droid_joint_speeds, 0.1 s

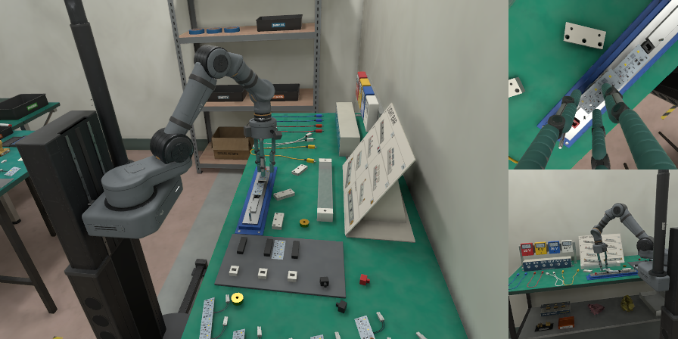R joints -48 -1 32 103 -23 59 -139, 409 356 70, 0 -14 -99, -6 -99 14, 40. Torso joints 798. Base. Camera 599 -778 734, -17 85 -50, 98 16 -7

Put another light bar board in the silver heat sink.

[-0.05, -0.08, 0.06, -0.10, 0.09, -0.01, -0.06, 0.71, 0.000, 0.000, 0.000, 0.00]
